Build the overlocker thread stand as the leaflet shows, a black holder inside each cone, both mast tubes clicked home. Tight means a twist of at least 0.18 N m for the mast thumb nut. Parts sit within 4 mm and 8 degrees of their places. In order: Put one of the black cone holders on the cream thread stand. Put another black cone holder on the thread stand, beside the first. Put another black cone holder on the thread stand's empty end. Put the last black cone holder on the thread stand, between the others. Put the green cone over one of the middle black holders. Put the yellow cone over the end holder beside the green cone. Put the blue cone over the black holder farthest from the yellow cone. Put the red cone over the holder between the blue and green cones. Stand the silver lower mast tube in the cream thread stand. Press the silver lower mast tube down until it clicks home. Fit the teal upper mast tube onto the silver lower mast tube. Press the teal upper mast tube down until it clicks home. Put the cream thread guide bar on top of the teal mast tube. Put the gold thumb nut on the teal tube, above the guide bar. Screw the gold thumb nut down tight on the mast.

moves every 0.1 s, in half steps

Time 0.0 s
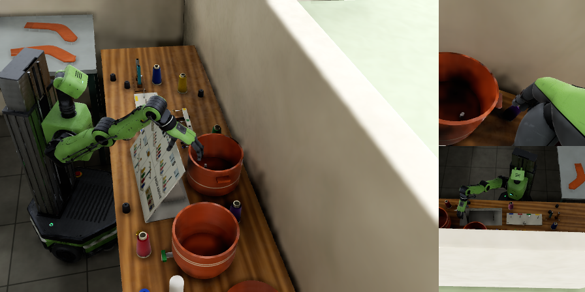C543 R494762515500600500599500487096t515488623i521606624m504606625r487607622e419761534

hold
R500498500
R500492500e500492500
R500484500e500484500
R500476500e500476500
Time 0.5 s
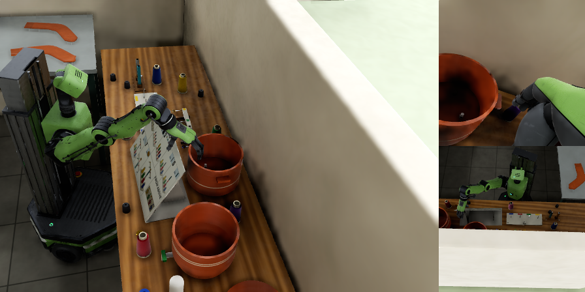C543 R494760515500600500599500487096t515488623i521606624m504606625r487607622e419760534

R500468500e500468500
R500460500e500462500
R500454500e498456500
R502450500e496452501
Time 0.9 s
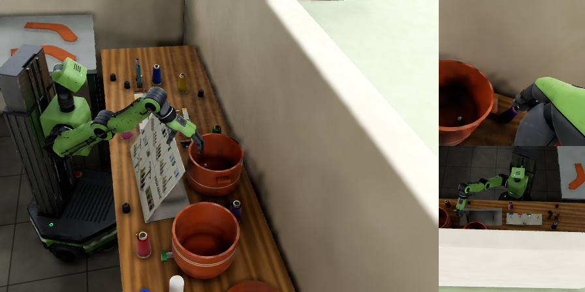C543 R494752515500600500599500487096t515488623i521606624m504606625r487607622e419751534

R502446500e496452501
R502446500e496452501
R502452500e498456500
R502454500e500456500
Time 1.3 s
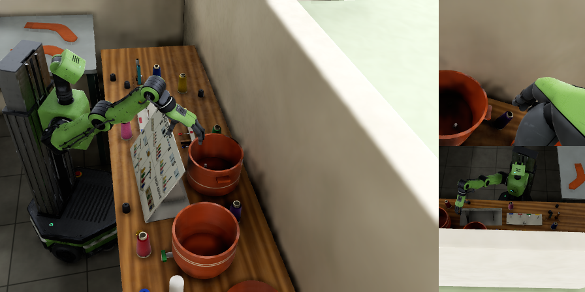C543 R494740515501600500599499487096t515488623i521606624m504606625r487607622e418741534

R502456500e500456500
R502454500e500456500
R502454500e500456500
R502454500e500456500
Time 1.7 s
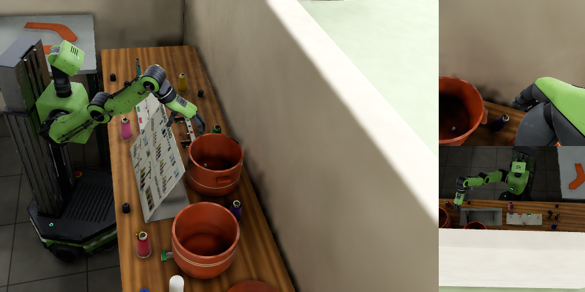C543 R494731515501600500599499487096t515488623i521606624m504606625r487607622e419731534

R502454500e500456500
R502454500e500456500
R502454500e498456500
R502452500e498456500
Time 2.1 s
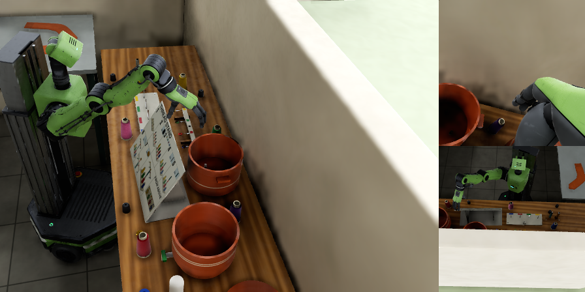C543 R494721515501600500599499487096t515488623i521606624m504606625r487607622e419721534

R502452500e498456500
R502454500e500456500
R502454500e500456500
R502452500e498456500
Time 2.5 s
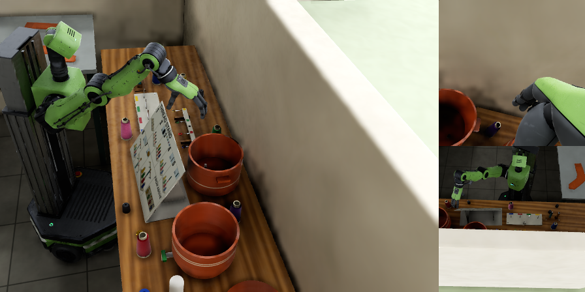C543 R494711515501600500599499487096t515488623i521606624m504606625r487607622e419711534

R502452500e498456500
R502452500e498456500
R502454500e500456500
R504454499e498456500
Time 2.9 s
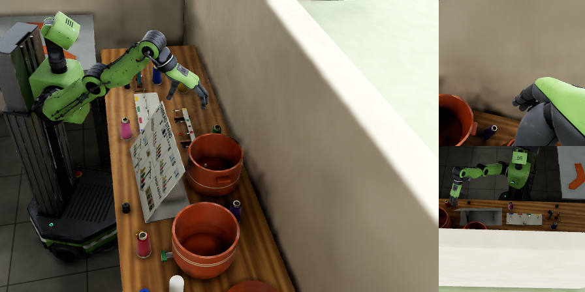C543 R494701515501600500599499487096t515488623i521606624m504606625r487607622e419701534

R504454499e500456500
R502452500e498456500
R502452500e498456500
R502454500e500456500
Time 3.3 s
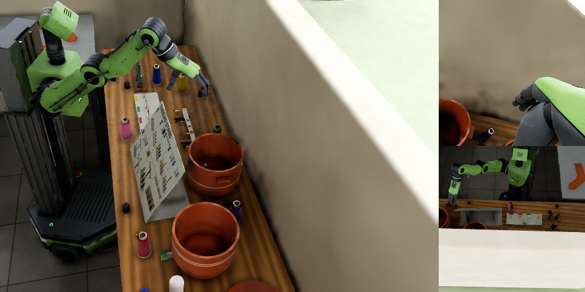C543 R494691515501600500599499487096t515488623i521606624m504606625r487607622e419691534

R502458500e502458500
R502466500e504462499
R502474500e504472499
R500482500e502482500
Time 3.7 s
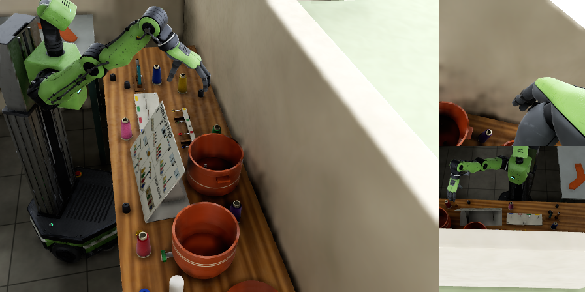C543 R494683515500600500599500487096t515488623i521606624m504606625r487607622e419683534

R498490500e500490500
hold
R500498500
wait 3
Rr500499500
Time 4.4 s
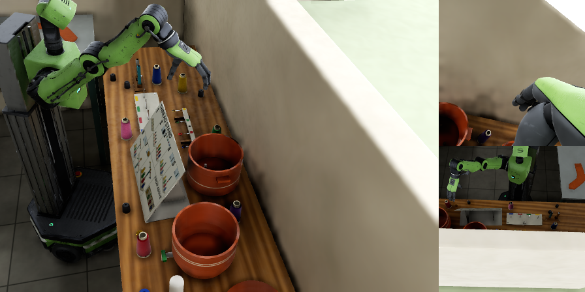C543 R494682515500600500599500487096t515488623i521606624m504606625r487607622e419681534

Ri501500500m501500500r500482501
Ri502500500r501452490
Ri502500500m502500500r502439461
Rr502459450
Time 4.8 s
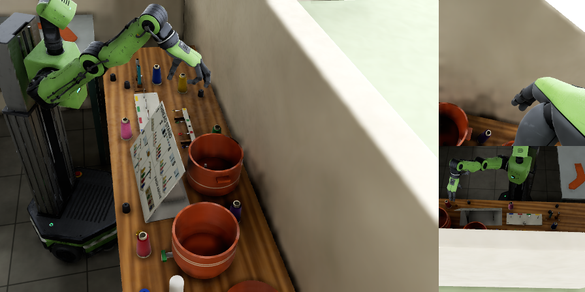C543 R494682515500600500599500487096t515488623i523605624m506606625r489545595e419681534

Rr502485464
Rr501498482
Rr500500492
R502502498t500503501i500494501m500497500
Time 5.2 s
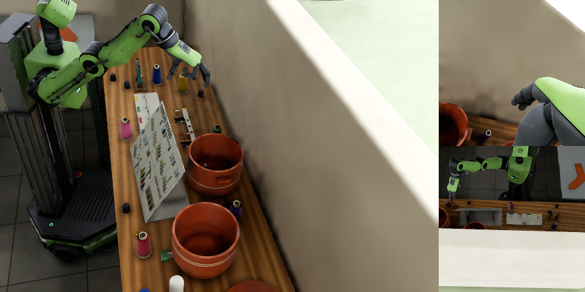C543 R494682515500600500599500487096t515488623i523605624m506606625r490540567e419681534

R518522481502510498500t500511501i500485501m500488500
R537548463505520493500t500512501i500486500m500488500
R545576453505524493500t500512500i501489500m500488500
R536586451505526495500t500511500i501488500m500488500
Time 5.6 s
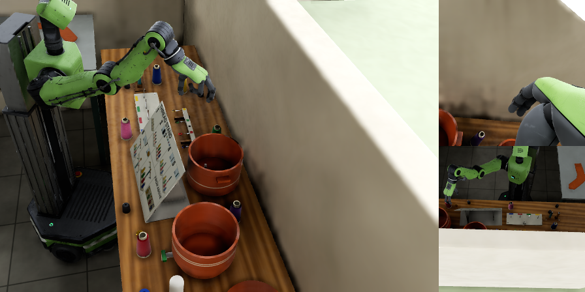C543 R502694507505600502596496473072t515502624i524588625m506591625r490540566e429697530

R520590454503526495500t500513500i500487500m500488500
R507592459501524496500t500513500i500495500m500488500
R499598461500524498500t500504500i500496500m500495500
R494598462500522498500t500503500m500495500
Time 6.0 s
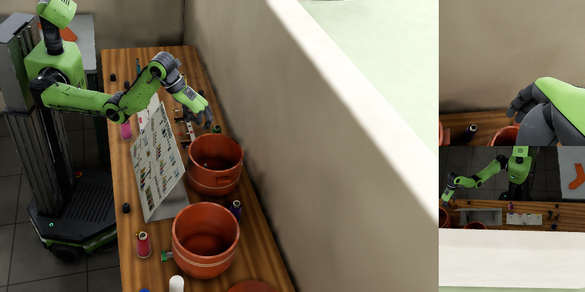C543 R504712499508600502590494457049t515514624i524578625m506579625r490540566e436722524

R484596467497522497500t500499500i500499500m500499500
R473596471495520497500t500509499i499496499m500495499r500500499
R466594475493518497500t500502500i500499500m500499500r501500500
R460594478493518497500t500507499i500496500m500496499r500500499
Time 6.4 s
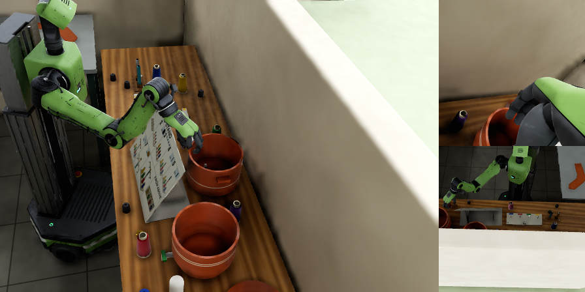C543 R498736492511599496581489443042t515519624i524575625m506575625r490540566e434748518

R455592482492516500500t500498500i500502500m500501500r500499500
R449590485490514500500i500502500
R444586490487512499500r500500501
R441586495488510501500
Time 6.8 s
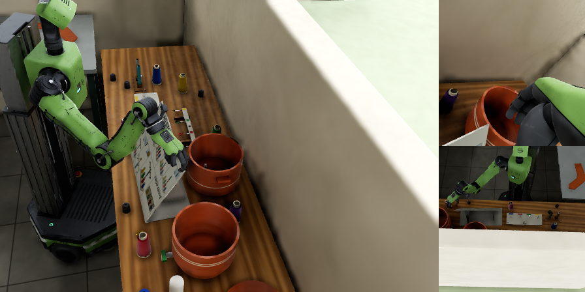C543 R486756489512598487575483436044t515517624i524576625m506576625r490540566e424771513

R438582498488508501500
R433580501486506501500
R430578506484502504500
R428576508485500505500
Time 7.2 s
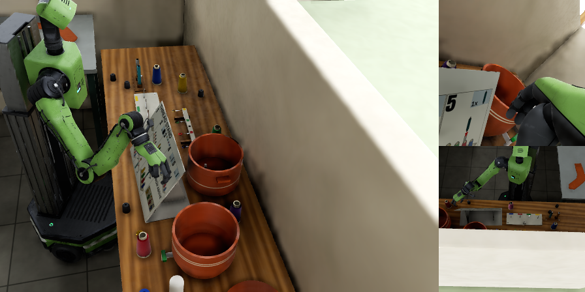C543 R471773489510596475573476436044t515517624i524576625m506576625r490540567e407788508

R427574512485498505500
R427572514485496505500
R428572516486492509500
R428572516486488511500
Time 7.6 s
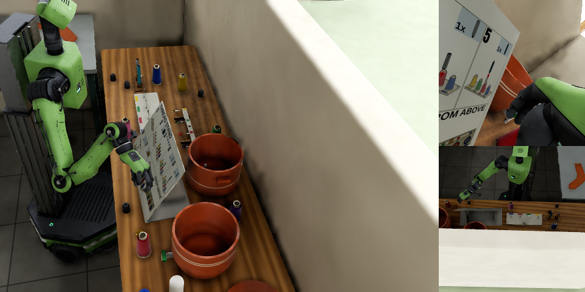C543 R455789492506593465577473442044t515517624i524576625m506576625r490540567e384799503

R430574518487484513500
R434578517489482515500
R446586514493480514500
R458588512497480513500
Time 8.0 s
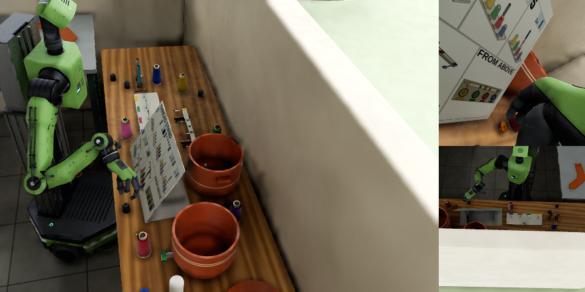C543 R441807495503590457587477456044t515517624i524576625m506576625r490540567e359800499

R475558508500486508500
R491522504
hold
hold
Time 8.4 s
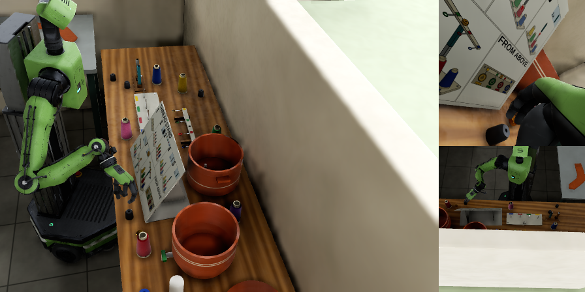C543 R439812496503590458589479460044t515517624i524576625m506576625r490540567e352798498

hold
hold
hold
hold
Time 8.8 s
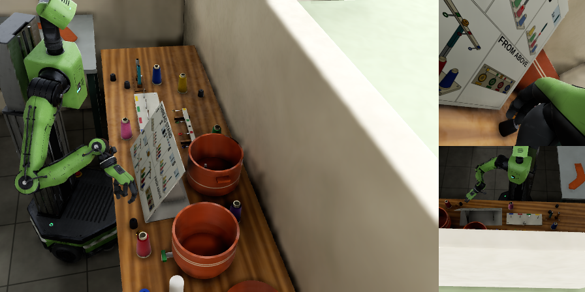C543 R439812496502591458589479460044t515517624i524576625m506576625r490540567e352799498

hold
R517492476500510502500
R535488453500518502500
R536502443500518500500
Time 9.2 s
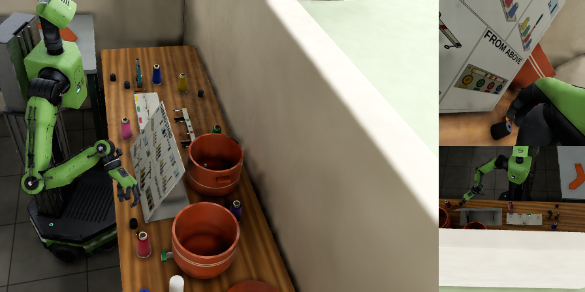C543 R443811489498591458585480452044t515517624i524576625m506576625r490540567e357800499

R526514445500514498500
R510510465500508498500
hold
R500500498
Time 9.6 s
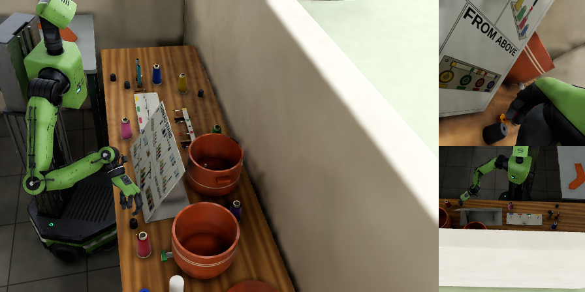C543 R446813483496591458583479448044t515517624i524576625m506576625r490540567e360798498

R500500500500500500500
R501500496500502500500
R513500477500506500500
R525500457500510500500
